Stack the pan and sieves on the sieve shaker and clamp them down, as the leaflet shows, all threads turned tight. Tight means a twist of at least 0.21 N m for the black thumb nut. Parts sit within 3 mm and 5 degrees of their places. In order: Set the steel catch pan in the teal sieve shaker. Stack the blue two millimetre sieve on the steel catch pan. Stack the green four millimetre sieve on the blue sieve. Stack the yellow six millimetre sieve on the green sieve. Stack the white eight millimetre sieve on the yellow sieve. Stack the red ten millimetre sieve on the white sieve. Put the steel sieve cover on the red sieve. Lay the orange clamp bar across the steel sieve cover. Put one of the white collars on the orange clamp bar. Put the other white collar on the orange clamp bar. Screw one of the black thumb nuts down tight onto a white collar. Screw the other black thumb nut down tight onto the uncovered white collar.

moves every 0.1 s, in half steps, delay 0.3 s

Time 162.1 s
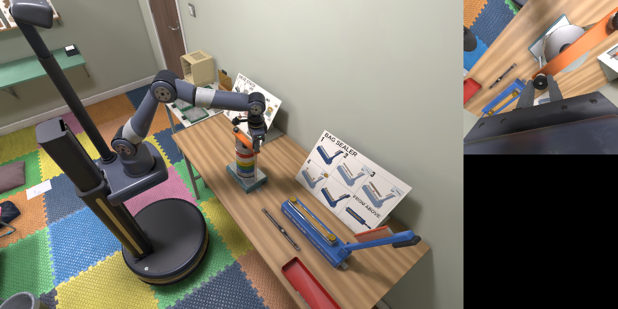C546 R521692446501600500476500597032e438614452

R498498502500392500500
R498498500500388500500
R498498500500390500500
R498498500500390500500
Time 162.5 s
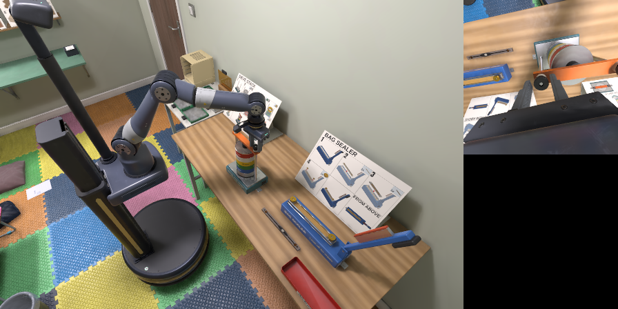C546 R521692446501600500420501560038e438614452

R498500500500390500500
R498500500500390498500
R498498500500390500500
R498496500500390500500
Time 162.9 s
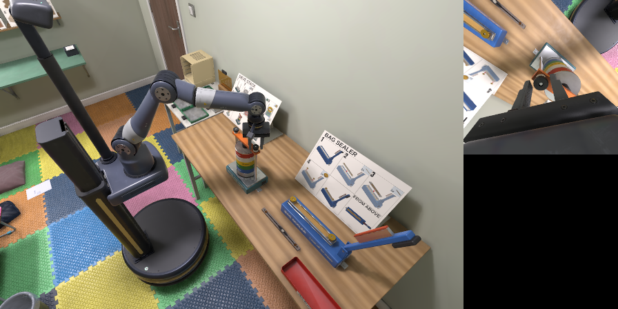C546 R521692446501600500402501481038e438614452

R500498500500388500500
R498500500500392500500
R498500500500390500500
R498500500500388500500
